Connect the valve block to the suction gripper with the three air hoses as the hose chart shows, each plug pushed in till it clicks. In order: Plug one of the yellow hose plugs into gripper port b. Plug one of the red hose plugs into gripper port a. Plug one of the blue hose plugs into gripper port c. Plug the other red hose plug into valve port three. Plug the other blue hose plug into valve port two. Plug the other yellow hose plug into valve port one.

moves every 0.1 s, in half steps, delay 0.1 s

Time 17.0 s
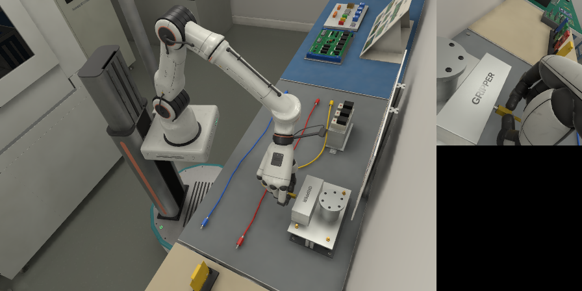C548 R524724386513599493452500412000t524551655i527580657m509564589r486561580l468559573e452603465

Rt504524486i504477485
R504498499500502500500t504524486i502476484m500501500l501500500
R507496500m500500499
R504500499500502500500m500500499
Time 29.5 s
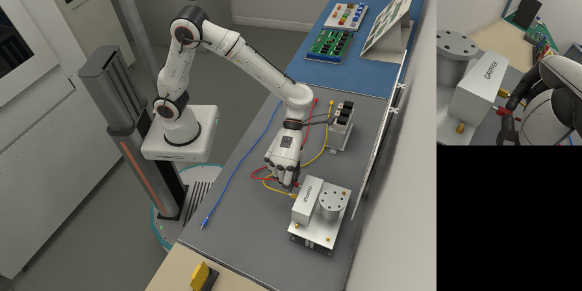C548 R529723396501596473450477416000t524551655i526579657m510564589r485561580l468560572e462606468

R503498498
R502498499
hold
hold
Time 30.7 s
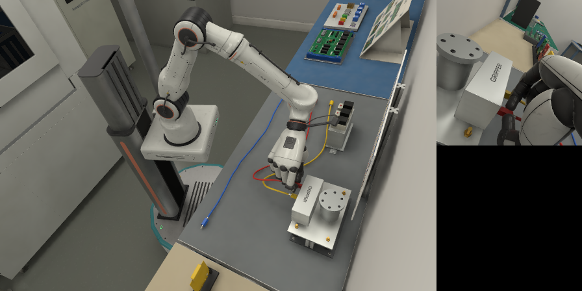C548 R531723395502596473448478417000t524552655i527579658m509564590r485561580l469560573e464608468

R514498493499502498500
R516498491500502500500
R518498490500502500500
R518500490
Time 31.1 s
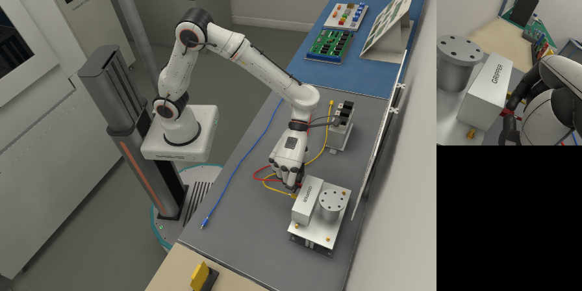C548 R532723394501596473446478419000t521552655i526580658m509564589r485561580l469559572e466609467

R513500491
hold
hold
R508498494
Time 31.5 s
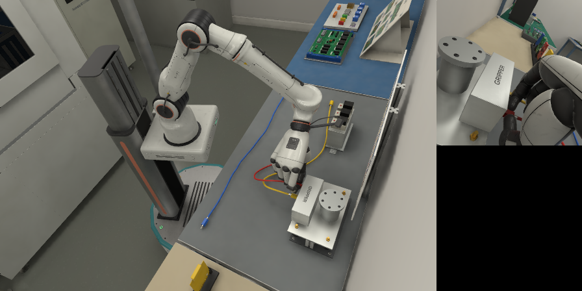C548 R533723394501596473445478419000t521552655i526580658m509564589r485561580l469559572e467609467

R507498495500496500500
R503498498
R502498499501496502500
R499498498501496502500
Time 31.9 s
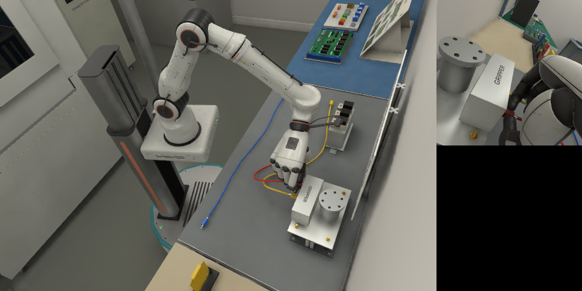C548 R533723394502596473447478418000t521552655i526580658m509564589r485561580l469559572e466609467

R496498501
R494498502501496502500
R494498502
R494498502
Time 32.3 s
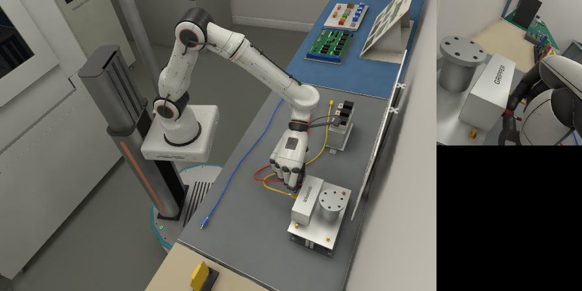C548 R533723394502596473449478417000t523552655i526579658m509564589r485561580l469559572e465608467

hold
Rt505525486
hold
Rt503519490i504481488
Rt501507497i501493496
R497498502t500499500i500501500
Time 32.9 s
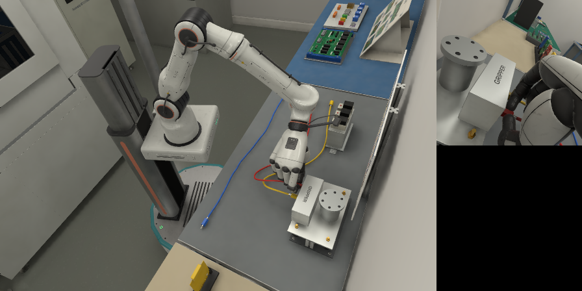C548 R533723394502596473450478417000t523551655i526579658m509564589r485561580l469559572e465608467

Rt500498500
R497496502t500498500i500502500
R492480503t500497500i500503500
R485466506499502498500t500495500i499507500m500499502r500499502l500499502
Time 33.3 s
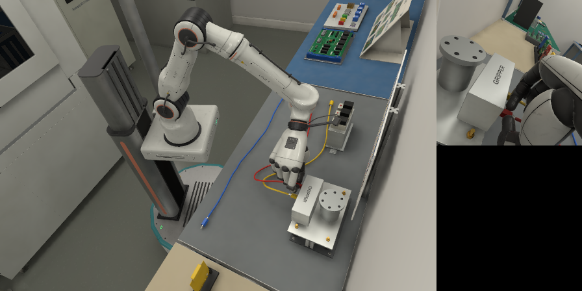C548 R532721394502596473449478417003t523549655i526582658m509564589r485561580l469559572e463607468

R466460514498510494500t501493500i499509499m500499508r500500505l500500504
R445464519495520489500t501496500i499506499m500497510r500497508l500499505
R421478513493534483500m500498510r500499504l501497508
R402492507494546477500m499500508r500496506
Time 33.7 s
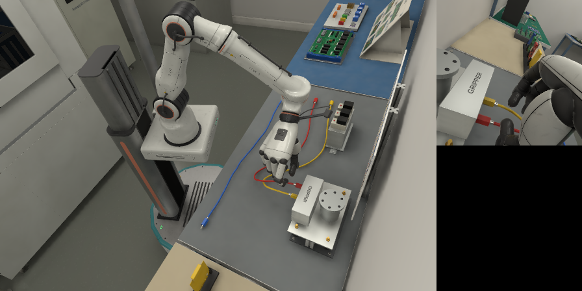C548 R521714397506595469435480426011t524543655i525590657m509561600r486559587l469557579e454602471

R393502501496550476500t501501500r500497505l501499503
R390508496498554477500m500501503l501500502
R391512490502556482500i500499499r500500503l501500502
R393516486504556485500r500501502
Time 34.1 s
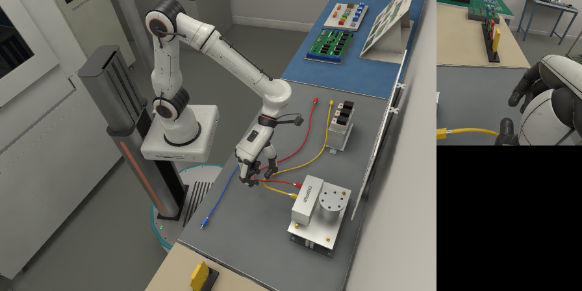C548 R498716396511593464410494457011t524544655i525590657m509562605r486556592l469556583e443599472

R392522485508558487500l501499502
R397526481512556489500r500501501
R400528479514556493500
R405530478517556496500
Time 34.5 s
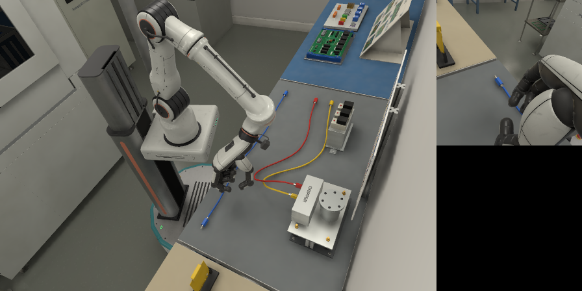C548 R475721392506595468400505498011t524544655i525590656m509562605r486557594l470555585e439599469

R414536477520556498500
R425538479522552500500
R443538481518544502500
R462534487517534503500
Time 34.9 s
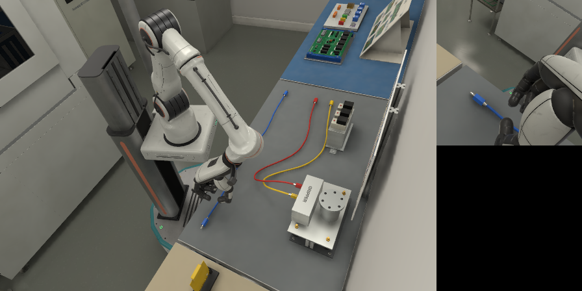C548 R459730389497598483407504537011t524544655i525590656m509562605r486557594l470555585e443602456

R480524492512520504500
R491516497507512503500
hold
hold
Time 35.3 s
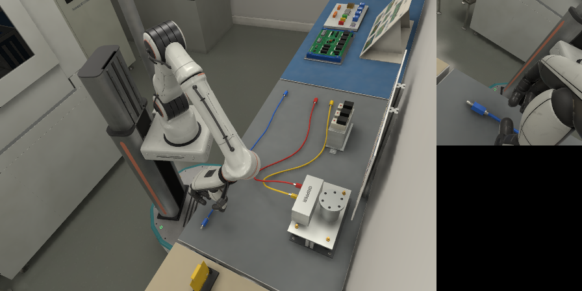C548 R456734388494599490412500548011t524544655i525590656m509562605r486557594l470555585e445605449

hold
R492508488
R485518474
R481528465
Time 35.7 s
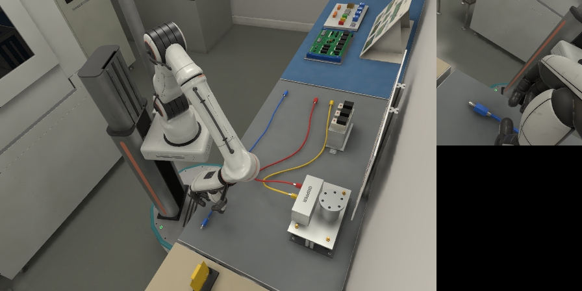C548 R454736385494599489412500548011t524544655i525590656m509562605r486557594l470555585e446606447

R481532465
R487528477
R492518488
R495512496
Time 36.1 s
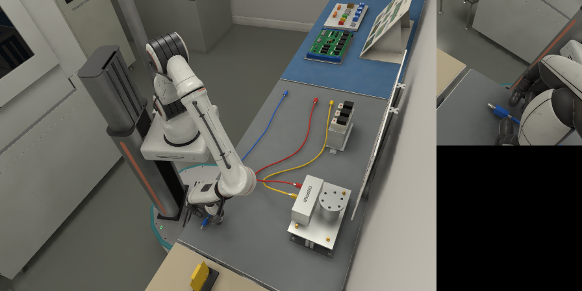C548 R451742379494599490412500548011t524544655i525590656m509562605r486557594l470555585e447610441

R498510497
R499506498
hold
hold
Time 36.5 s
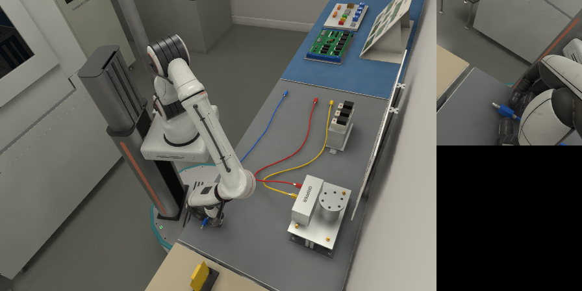C548 R451743379494599489412500547011t524544655i525590656m509562605r486557594l470555585e447610440

hold
Rt500505499i501495500
hold
Rt500504500i501495500
Rt500502500i500495500
Rt500502500i500495500
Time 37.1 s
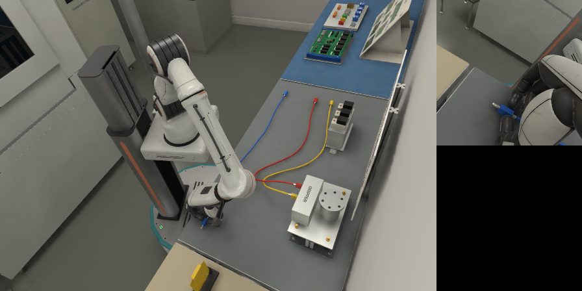C548 R451743379494599489412500547003t525549655i526585657m509562605r486557594l470555585e447610440

Rt500503500i500495500
Rt500499500i500499500
Rt500502498i500497498m500500499r500500498l500501498
R499492503m500500497r500501496l500501497
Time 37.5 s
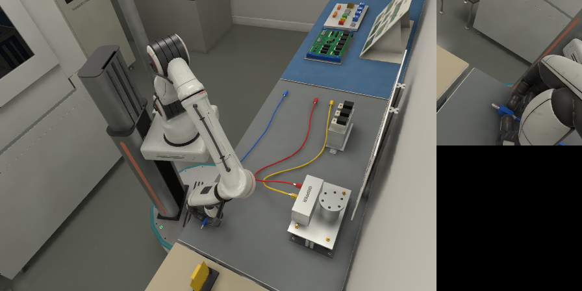C548 R451743379494599489412500547002t524549655i526582657m509562605r486557594l470555585e447610440

R499478503t501504498i501496498m500500496r500500496l501500496
R501464502499496498500m500500496r500501497l501500497
R502456503499486496500t501504499i501496499m500500496r500501497l500501497
R508456509499472496500t500505499m500500497r500501497
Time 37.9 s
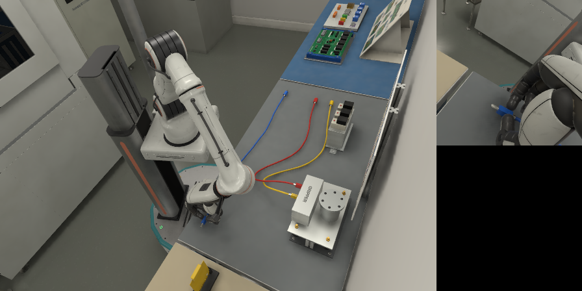C548 R451738379495599489411501545000t525550654i526580656m509562600r486558589l470556581e446608443

R516460513498462494500t500506498i500495498m500500497r500501497l500501498
R525466515498456494500t501507498i501494497m500500497r500501497l501501498
R529472517500454493500t501507497i501493496m500501497l501501498
R531478517500454493500t501508497i502492497r499501498l500500498
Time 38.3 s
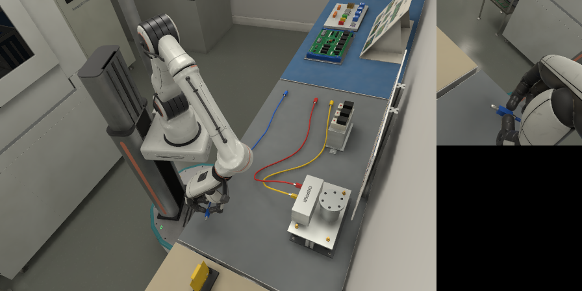C548 R456730381504599488401506516000t525551655i526580657m509562596r486559585l470558578e441602455

R534480518500456493500t501508496i502491496m500501498r499501498l500500498
R539482517500456493500
R540484516499454491500t501510496i501491495m500500498r500501498l501501498
R542488515499454491500
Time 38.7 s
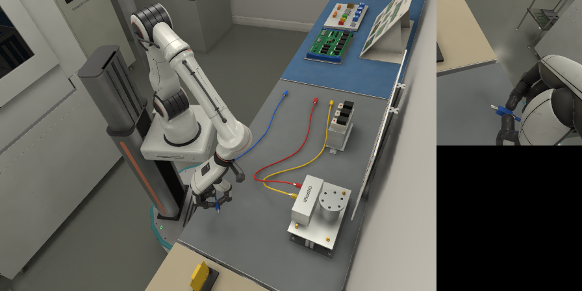C548 R465726386514599492404512477000t525551655i527580657m509563593r486560583l469558575e434598468

R546488514499454491500t501511495i501490494m500500497r500501498l500501498
R550490512499456491500
R553492510499454491500t501512494i502489494m500501498r500501498
R555496508499454491500
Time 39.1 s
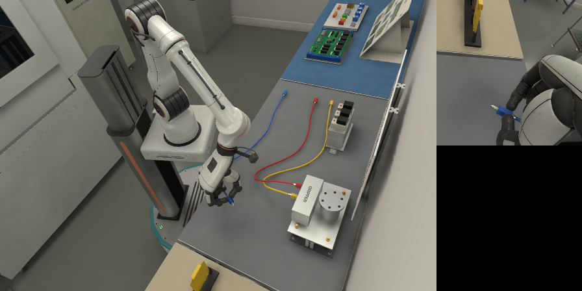C548 R477724389522598498419517444000t525551655i526580657m509563590r486561581l469559573e429597475

R559496505500456490500
R568498499500456490500
R578502490499454491500
R578506483499464491500
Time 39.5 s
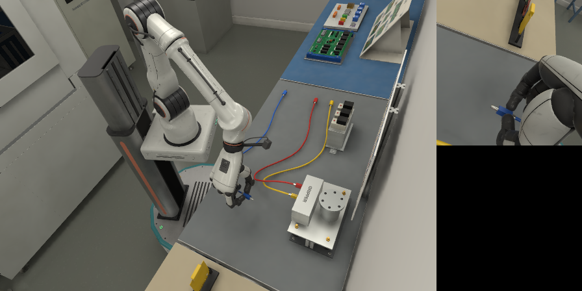C548 R490724389527596505440521423000t524551655i526580657m509564590r486561580l469559573e429597475

R573506476500480493500
R555506477499492496500
R535502483
R518500490
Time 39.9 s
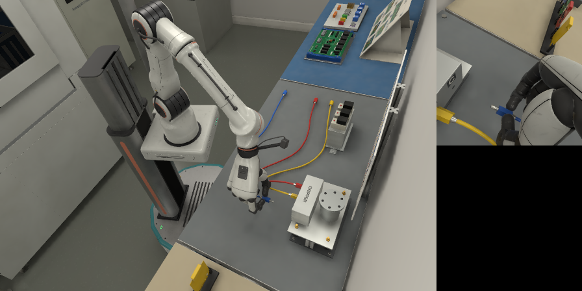C548 R505725385528596509453522415000t524551655i526580657m509564590r486561580l469559573e437598468

hold
hold
hold
R510496493500500500500
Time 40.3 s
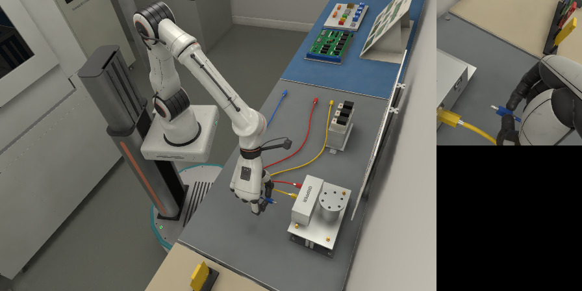C548 R506725384529595509453522415000t524551655i526580657m509564590r486561580l469559573e437599468

R524494488501500502500
R536492482503500505500
R544490479503502505500
R541492479502502503500
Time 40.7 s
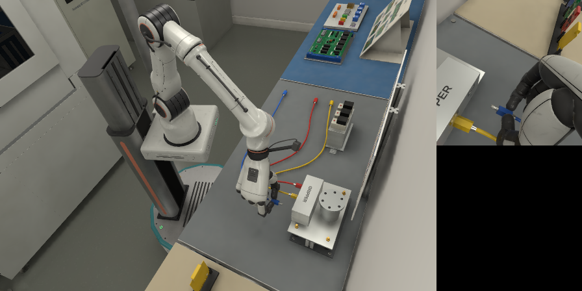C548 R512724381527596510452523415000t525551655i526580657m509564590r486561580l469559573e441600465

R532494483499500503500
R523496487
R514498493
R509500496
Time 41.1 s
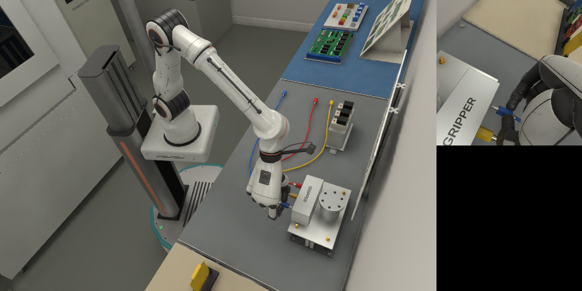C548 R519723378525596511451522415000t525551655i526580657m509564590r486561580l469559573e447602460

R507498495
R503498498
hold
hold
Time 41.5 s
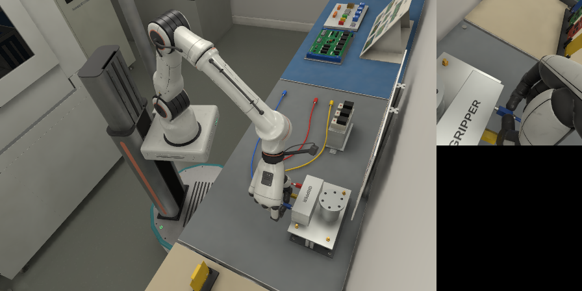C548 R520723377525596510451522416000t524551655i526580657m509564590r486561580l469559573e448603459

R503498498500500500500t502514493i502487493l501500499
R506498498500502500500t503522489i504480488l501500500
R508498497t504525486i505477485
R509498496500502500500t504526486i505476485m500500499
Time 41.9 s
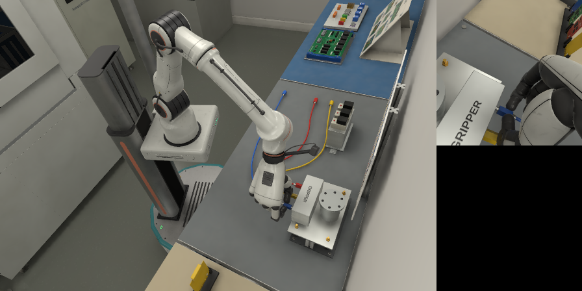C548 R520724377525596510450522416000t524552655i526580657m509564590r486561580l469559573e449603459

R511496495500502500500r499500499l500500499
R509498496501502502500
R511498495500504500500
R513498494
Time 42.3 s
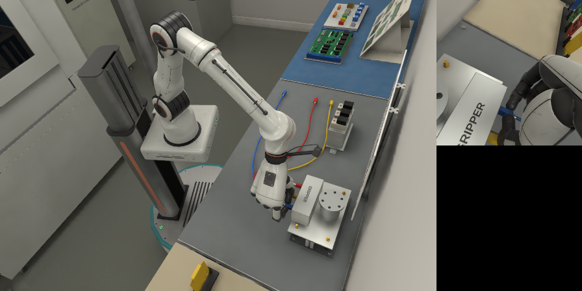C548 R521724376525596510448522418000t523552655i526580657m509564589r485561580l469559572e450604458

R514496493500502500500
R516498491
R518498490
R519496492500502500500
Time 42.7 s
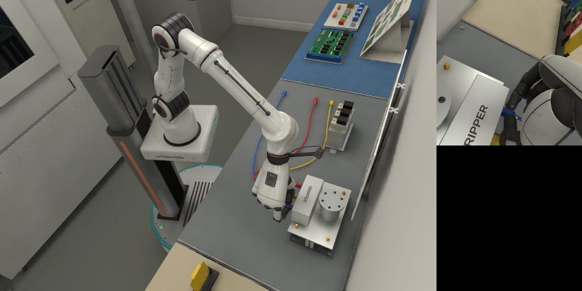C548 R522724376525596510447522418000t520553654i526580658m510564589r485561579l469559572e451604457

hold
hold
hold
R508498497499496498500
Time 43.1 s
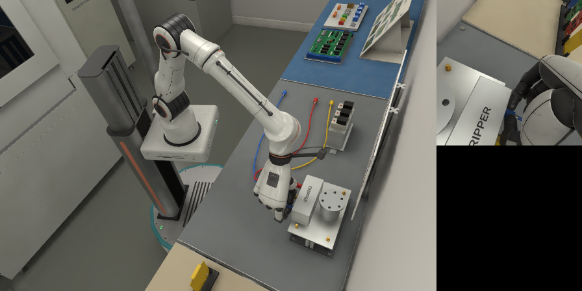C548 R523724375525596510445522419000t520553654i526580658m510564589r485561579l468559572e452605457

R503496498499494498500
R502496499
R500496500500496500500
R498496501500494500500
